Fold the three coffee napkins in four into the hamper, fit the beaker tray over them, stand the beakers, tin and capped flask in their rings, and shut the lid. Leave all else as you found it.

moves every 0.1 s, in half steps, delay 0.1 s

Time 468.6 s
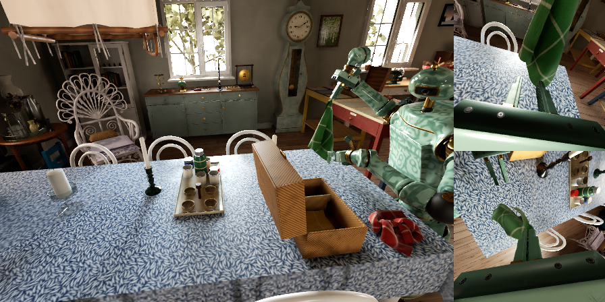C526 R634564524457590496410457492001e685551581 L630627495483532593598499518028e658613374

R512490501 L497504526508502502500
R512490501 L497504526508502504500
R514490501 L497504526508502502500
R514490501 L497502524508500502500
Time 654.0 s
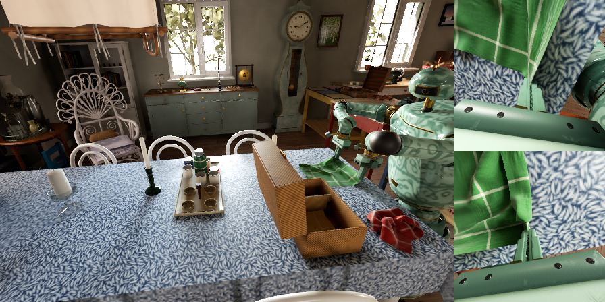C526 R663659538490600499491500600002e692599607 L668661481483599499598517509002e639582426

hold
hold
hold
hold
L508508500500500502500
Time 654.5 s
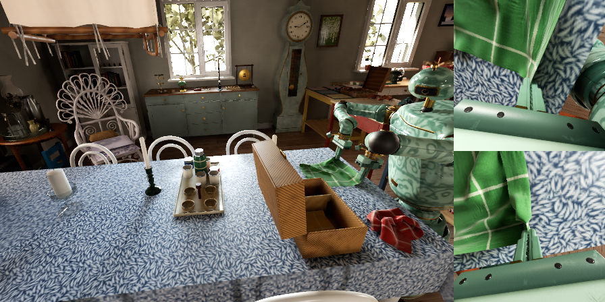C526 R663659538490599499491500600002e692599607 L668661481482598499598518509002e639582426

L516518501498500504500
L520520501498500504500
L520518501498500504518
L512512499500500502500
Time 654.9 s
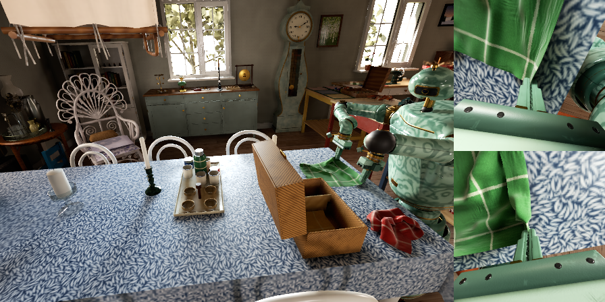C526 R663659538490599499491500600002e692599607 L672665481480598498598520509002e639583431

hold
hold
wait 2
L502498500
L510494502500500498500
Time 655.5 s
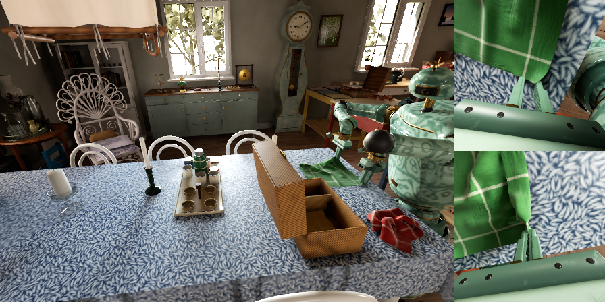C526 R663659538490599499491500600002e692599607 L672666481479598498597521509020e639584433

L518490501500500496500
L520488501500500496500
L518484503502500496511
L502474502504500494500e499496476
